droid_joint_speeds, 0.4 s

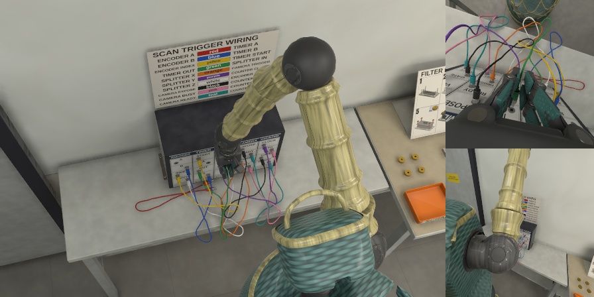R joints 146 6 5 130 -25 -18 52, 558 -211 213, -1 -1 -100, 44 90 -1, 12. Torso joints 787. Base. Camera 11 340 1729, 36 -34 -87, -65 -76 3

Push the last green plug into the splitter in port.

[-0.02, 0.01, -0.01, -0.02, 0.00, 0.00, -0.01, 1.00, 0.000, 0.000, 0.000, 0.000]
